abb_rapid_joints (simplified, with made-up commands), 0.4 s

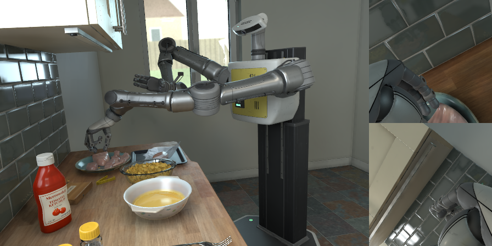R joints -52 133 19 141 -49 -80 -130, 504 -219 317, 63 77 11, 72 -63 28, 104, tips 9 -10 133, 25 112 135, 7 113 135, -11 113 131. L joints 85 4 -56 38 -124 56 -147, 755 -226 61, 0 -15 -99, -93 35 -5, 22, tips 15 -32 134, 25 -70 135, 7 -70 135, -11 -43 70. Torso joints 631. Camera 1036 889 370, -52 -83 -20, -84 54 -6
T_ROB_R: MoveAbsJ [-52.4,133.1,19.5,140.7,-49.4,-80.2,-130.4], v10, fine, tool0;
T_ROB_R: g_MoveTo 103.7;
T_ROB_R: Set_thumb [8.8,-9.9,133.1];
T_ROB_R: Set_index [24.9,112.2,134.9];
T_ROB_R: Set_middle [6.5,112.7,135.4];
T_ROB_R: Set_ring [-11.4,113.1,131.4];
T_ROB_L: MoveAbsJ [84.9,3.5,-55.6,38.2,-123.7,55.6,-146.8], v10, fine, tool0;
T_ROB_L: g_MoveTo 21.9;
T_ROB_L: Set_thumb [15.5,-31.8,134.2];
T_ROB_L: Set_index [25.2,-70.1,135.1];
T_ROB_L: Set_middle [6.6,-69.6,135.1];
T_ROB_L: Set_ring [-10.7,-43.5,70.1];
Set_torso [630.6];

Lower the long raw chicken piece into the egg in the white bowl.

T_ROB_R: MoveAbsJ [-52.5,133.2,19.5,140.7,-49.4,-80.3,-130.4], v10, fine, tool0;
T_ROB_L: MoveAbsJ [84.5,3.5,-55.2,38.5,-124.7,55.6,-144.9], v10, fine, tool0;
T_ROB_L: g_MoveTo 41.2;
T_ROB_L: Set_thumb [13.7,-20.7,134.1];
T_ROB_L: Set_index [25.2,-80.4,135.1];
T_ROB_L: Set_middle [6.6,-80.9,135.1];
T_ROB_L: Set_ring [-10.7,-43.0,71.7];
